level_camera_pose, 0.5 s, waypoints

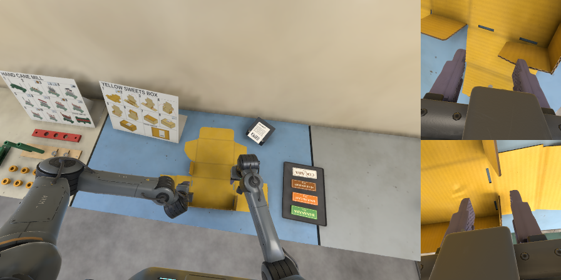R 134 847 107, -6 97 -22, 99 4 -10, 48. L -117 839 65, 3 95 32, -8 32 -94, 63. Base. Camera 944, 0 93 36, 100 0 0
R534712277494597478599504490048 L471710266503595532492532406063 B500500500

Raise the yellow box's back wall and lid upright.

R535718299494594468600504492048
